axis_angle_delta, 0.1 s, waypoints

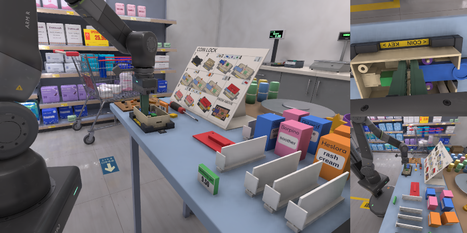R 367 247 44, 0 0 -100, -36 93 0, 5. Base. Camera 370 -440 266, 14 93 -33, 99 -14 3

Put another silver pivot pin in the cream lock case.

rotation: 0.63 -0.78 -0.04 0.3; gripper: 1.5
base: 0.0 0.0 0.0
